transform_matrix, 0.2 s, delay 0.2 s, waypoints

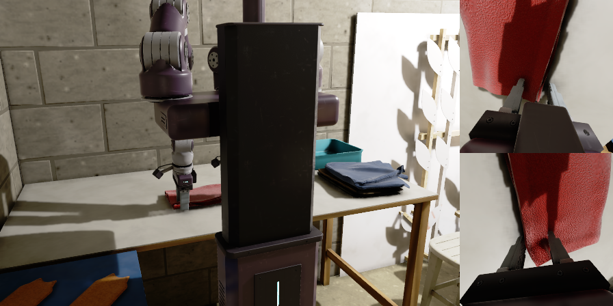R 315 -95 825, 20 0 -98, 98 0 20, 46. L 317 111 824, 18 1 -98, -98 0 -18, 49. Base. Camera -912 366 1342, 91 -32 -27, -34 -94 -2
right matrix: 0.004 0.981 0.196 0.315 1.000 -0.004 0.000 -0.095 0.000 0.196 -0.981 0.825; gripper: 0.046
left matrix: 0.000 -0.983 0.182 0.317 -1.000 0.002 0.006 0.111 -0.006 -0.182 -0.983 0.824; gripper: 0.049
base: 0.000 0.000 0.000

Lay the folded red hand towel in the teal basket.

right matrix: 0.004 0.981 0.192 0.316 1.000 -0.005 0.003 -0.095 0.004 0.192 -0.981 0.819
left matrix: -0.003 -0.986 0.167 0.318 -1.000 0.003 0.001 0.111 -0.002 -0.167 -0.986 0.819
